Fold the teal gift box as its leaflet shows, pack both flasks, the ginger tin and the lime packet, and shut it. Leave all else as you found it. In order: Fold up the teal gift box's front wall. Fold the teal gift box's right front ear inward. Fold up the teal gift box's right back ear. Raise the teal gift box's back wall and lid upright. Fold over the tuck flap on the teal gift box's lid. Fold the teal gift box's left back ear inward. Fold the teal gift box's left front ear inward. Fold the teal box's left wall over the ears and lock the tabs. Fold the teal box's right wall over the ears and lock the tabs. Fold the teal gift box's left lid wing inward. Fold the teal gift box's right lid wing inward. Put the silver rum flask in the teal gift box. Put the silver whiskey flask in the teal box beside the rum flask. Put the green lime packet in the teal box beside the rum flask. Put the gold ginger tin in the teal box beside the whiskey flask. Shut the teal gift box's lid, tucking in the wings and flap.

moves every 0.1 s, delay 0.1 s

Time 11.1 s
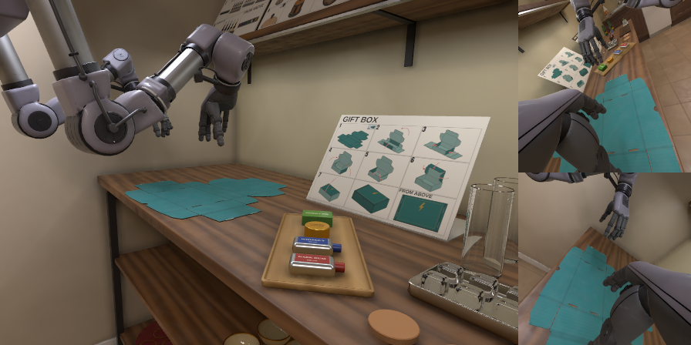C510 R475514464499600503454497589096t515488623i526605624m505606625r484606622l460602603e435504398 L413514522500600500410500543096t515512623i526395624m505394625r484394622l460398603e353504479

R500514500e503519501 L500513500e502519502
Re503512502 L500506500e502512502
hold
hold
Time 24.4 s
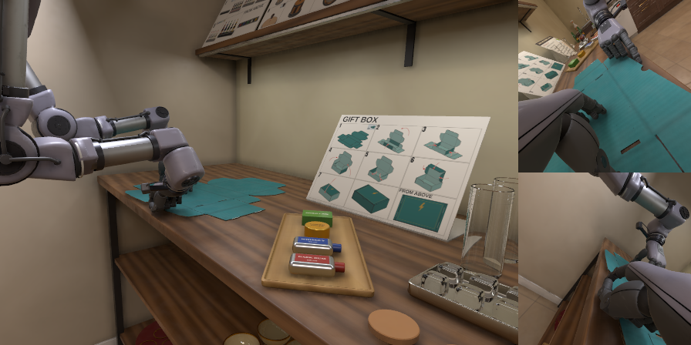C510 R440566463485596525451471582000t533578594i526611621m505540564r489537559l473536555e401513382 L433560521504600502426501568096t516512623i526396625m505393625r484394622l460398603e366508476

R504498505505505492500i500498501
R505495506512505486500i500499500
R507492507513505486500i500499500
R508490508511505488500i500499500
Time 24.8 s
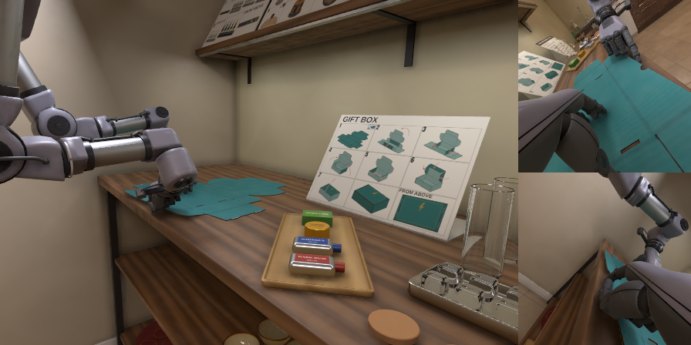C510 R441565464496593536448468579000t533578594i526610622m505540564r489537559l473536555e398512380 L433560521504600502426501568096t516512623i526396625m505393625r484394622l460398603e366508476

R509489509512505488500
R507490507513505487500i500497501
R507490507514504486500 Lm500525504
R508490508514504486500m500500501
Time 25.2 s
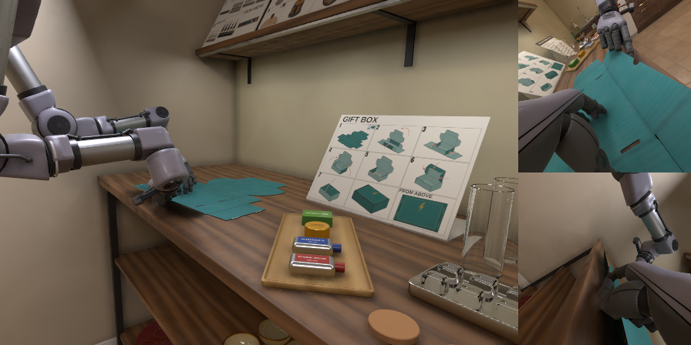C510 R444560467514584552442464573000t533578594i526610622m505540563r489537559l473536555e394511375 L433560521504600502426501568096t516512623i526396625m505393625r484394622l460398603e366508476

R509490509513504488500
R509490509511503490500
R511491511i500499500
R513492512500502501500
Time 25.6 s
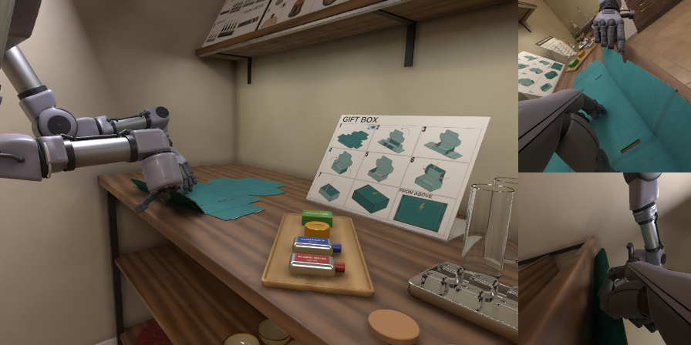C510 R448555471528570565436463567000t533578594i526610622m505540564r489537559l473536555e393510372 L433560521504600502427501568096t516512623i526396625m505393625r484394622l460398603e366508476

R520493510491499507500
R528495506483497511500
R533498503479496513500m500500499
R533500501477496513500 Lm500526503
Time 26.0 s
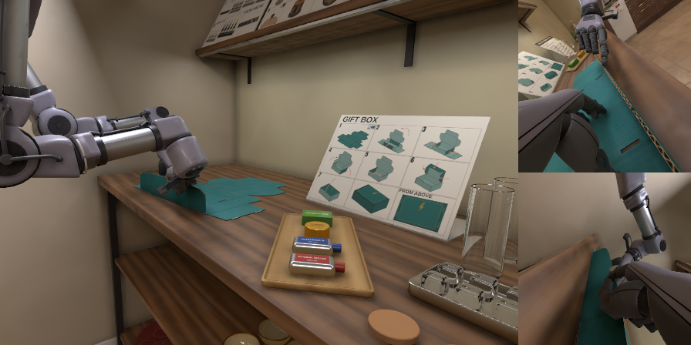C510 R458553474517582554437467570000t533578594i527611621m505540565r489537559l473536555e403513379 L433559521504600502427501568096t516512623i526396625m505393625r484394622l460398603e366508476

R532503501478495513500m500500499
R530505501479496512500
R519503500486498508500
hold
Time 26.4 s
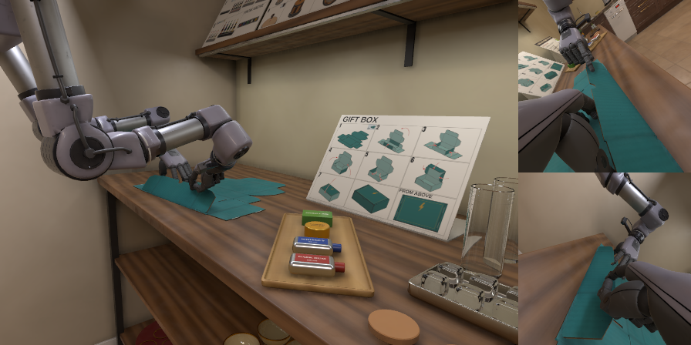C510 R470554475498596528436477574000t533578594i527615619m505540564r489537559l473536555e426514392 L433560521503600502427501568096t516512623i526396625m505394625r484394622l460398603e366508476

R500502498 Lm500525504
Ri499492503 Li500498499
Ri499491504 Li500497499
hold
Ri499489504
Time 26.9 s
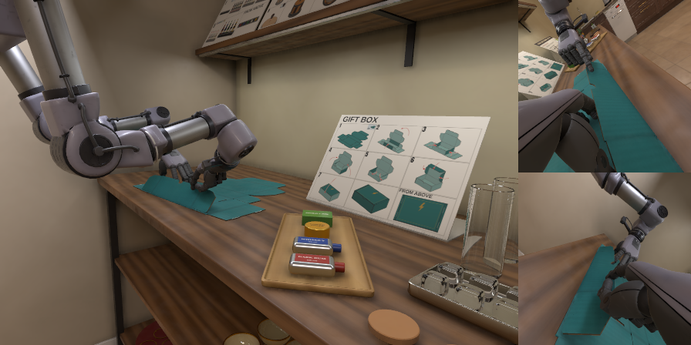C510 R471554474496596526436477574000t533578594i527616619m505540564r489537559l473536555e429513394 L433559521503600502427501568096t516512623i526396625m505394625r484394622l460398603e367508476

Ri499488505 Li500498499
Ri499487505
Ri499486505
hold
Ri498486505 Li500496499
Ri498485505
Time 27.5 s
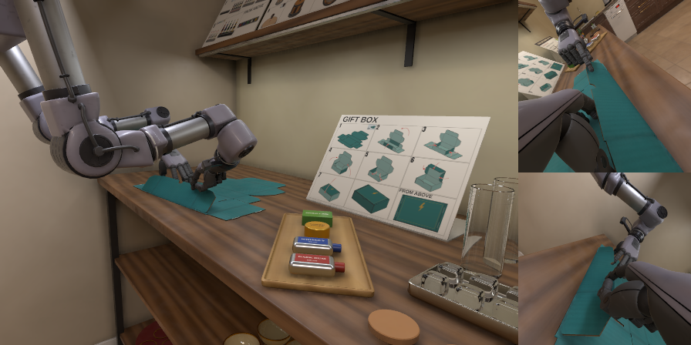C510 R470554475496596527436477573000t533578594i527614620m505540564r489537559l473536555e429513394 L433559521503600501427501568096t516512623i526396625m505393625r484394622l460398603e367508476

Ri498484505
Ri498483505 Li500497499
Ri498484505
Ri498483505
hold
Ri498482505 Li500501500
hold
Ri498481505
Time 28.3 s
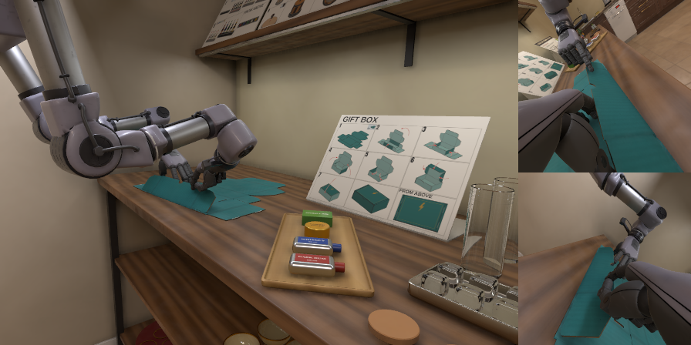C510 R470554475495596527436476573000t533578594i527612621m505540564r489537559l473536555e429513394 L432560521503600501427501568096t516512623i526395624m505392625r484394622l460398603e366508476

Lm500527503
Ri498481505 Li500498500
Ri498481505 Lm500528503
hold
R500502492i498481505 Lt499500500i500499499
R498498478497501499500
R497496464496501499500 Li500498499
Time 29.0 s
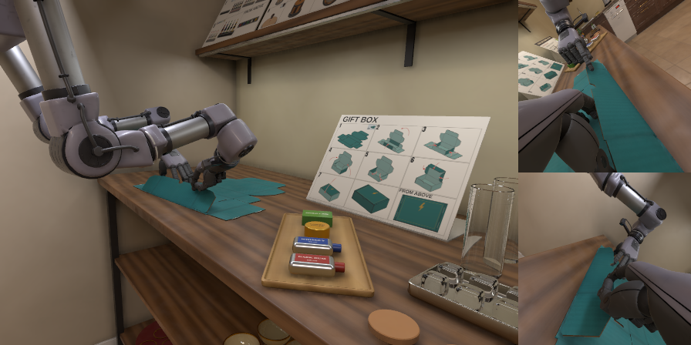C510 R470553473495596527436476573000t533578594i526605623m505540564r489537559l473536555e429513393 L433560521503600501427501568096t515512623i526395624m505393625r484394622l460398603e367508477

R497499458496500500500i499492501 Li500499500
R501503460496500501500
R511506464497500501500i500503499 Li500501501m500526504
R519507474497499501500i501506499
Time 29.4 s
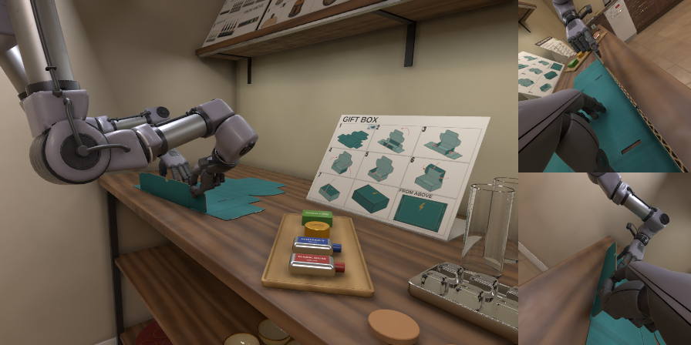C510 R472553457496597522436480574000t533578594i525593625m505540564r489537559l473536555e431513378 L433560521503600502427501568096t515512623i526393624m505394625r484394622l460398603e366508476

R524506495497499502500i501510498
R523504517497499502500i501509498
R514505530497499501500i501508498 Lm500524503
R501505535497499500500i501505499
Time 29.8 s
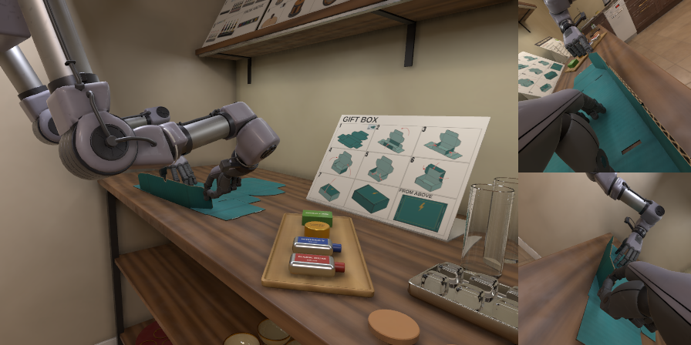C510 R483555458493598518435482574000t533578594i526604623m505540564r489537559l473536555e442511379 L433559521504600502427501568096t515512623i526394624m505394625r484394622l460398603e366508476

R485502533497499500500i501505498
R473500528497499501500i501505498 Lm500524504
R464502520497499501500i501505498
R461507511497499501500i500504499
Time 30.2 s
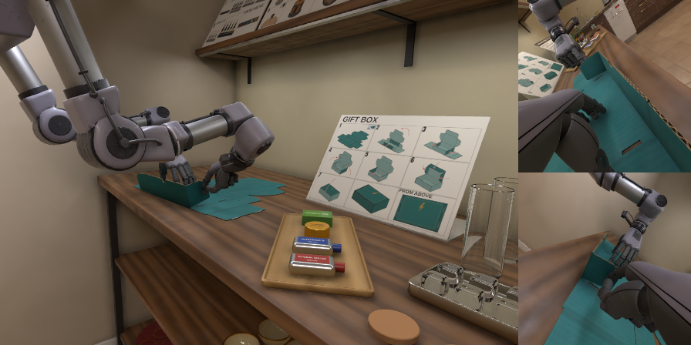C510 R477555472492599514434484573000t533578594i526609622m505540564r489537559l473536555e438511397 L433559521503600502427501568096t515512623i526394624m505394625r484394622l460398603e366508476

R459511502497499501500i500503499 Lm500524504
R465506498497499501500
R486485502
R505465506499501500500
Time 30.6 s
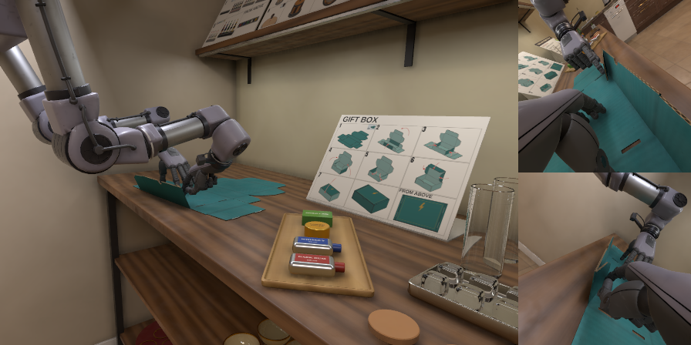C510 R463556475490599510433486573000t533578594i527612621m505540564r489537559l473536555e425512402 L433559521504600502427501568096t515512623i526394624m505393625r484394622l460398603e366508476

R510456502500505500500
R510463494499510500500i500499501
R518480488499518499500i500498501
R527494485499525498500 Lm500525503
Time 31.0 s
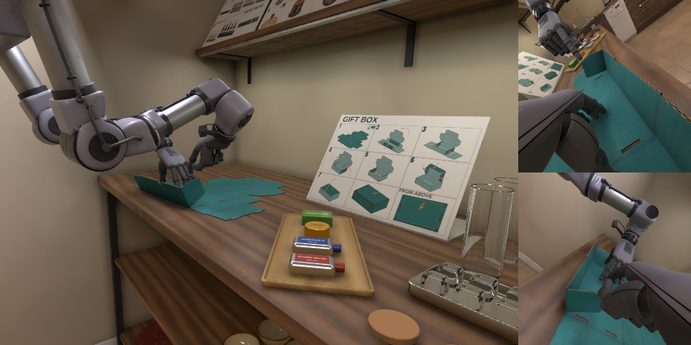C510 R469539476493599511442487580000t533578594i527612621m505540564r489537559l473536555e427512404 L433559521504600502427501568096t515512623i526394624m505393625r484394622l460398603e366508476

R529501484498527498500
R529502486499528498500
R528503487499528497500
R526506489498528497500
